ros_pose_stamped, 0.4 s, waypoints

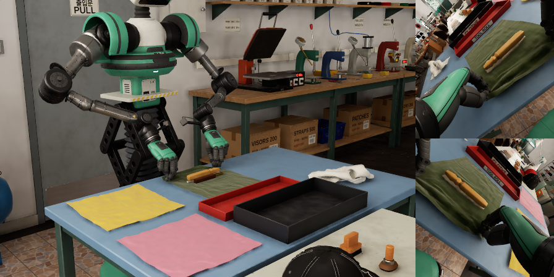R 324 -191 14, 0 2 -100, 100 -1 0, 0, tips 15 49 121, 23 53 124, 5 50 123, -10 43 56, -22 42 51. L 357 27 13, 0 -2 -100, -96 28 -1, 0, tips 16 -48 121, 23 -53 124, 6 -50 122, -10 -43 56, -22 -42 51. Base. Camera 1519 -1347 555, -64 73 -23, 76 65 -1
right_pose: {position: {x: 0.3237, y: -0.1908, z: 0.0137}, orientation: {x: -0.709, y: -0.705, z: -0.006, w: 0.005}}
right_gripper: {position: 0.0000}
right_thumb: {thumb_x: 0.0150, thumb_y: 0.0490, thumb_z: 0.1206}
right_index: {index_x: 0.0229, index_y: 0.0532, index_z: 0.1243}
right_middle: {middle_x: 0.0046, middle_y: 0.0503, middle_z: 0.1229}
right_ring: {ring_x: -0.0098, ring_y: 0.0428, ring_z: 0.0561}
right_little: {little_x: -0.0219, little_y: 0.0416, little_z: 0.0509}
left_pose: {position: {x: 0.3568, y: 0.0274, z: 0.0133}, orientation: {x: 0.602, y: -0.799, z: 0.007, w: 0.004}}
left_gripper: {position: 0.0000}
left_thumb: {thumb_x: 0.0157, thumb_y: -0.0476, thumb_z: 0.1205}
left_index: {index_x: 0.0226, index_y: -0.0531, index_z: 0.1241}
left_middle: {middle_x: 0.0059, middle_y: -0.0502, middle_z: 0.1223}
left_ring: {ring_x: -0.0099, ring_y: -0.0426, ring_z: 0.0557}
left_little: {little_x: -0.0220, little_y: -0.0415, little_z: 0.0512}
base: {forward: 0.0000, left: 0.0000, turn_left: 0.000}

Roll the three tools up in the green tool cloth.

right_pose: {position: {x: 0.3263, y: -0.1938, z: 0.0177}, orientation: {x: -0.709, y: -0.704, z: 0.017, w: 0.026}}
right_thumb: {thumb_x: 0.0181, thumb_y: 0.0649, thumb_z: 0.1124}
right_index: {index_x: 0.0210, index_y: 0.0437, index_z: 0.1202}
right_middle: {middle_x: 0.0049, middle_y: 0.0427, middle_z: 0.1189}
right_ring: {ring_x: -0.0099, ring_y: 0.0423, ring_z: 0.0565}
right_little: {little_x: -0.0212, little_y: 0.0408, little_z: 0.0516}
left_pose: {position: {x: 0.3596, y: 0.0272, z: 0.0193}, orientation: {x: 0.605, y: -0.796, z: -0.018, w: 0.023}}
left_gripper: {position: 0.0003}
left_thumb: {thumb_x: 0.0183, thumb_y: -0.0637, thumb_z: 0.1125}
left_index: {index_x: 0.0205, index_y: -0.0422, index_z: 0.1192}
left_middle: {middle_x: 0.0055, middle_y: -0.0446, middle_z: 0.1185}
left_ring: {ring_x: -0.0100, ring_y: -0.0421, ring_z: 0.0561}
left_little: {little_x: -0.0217, little_y: -0.0415, little_z: 0.0512}
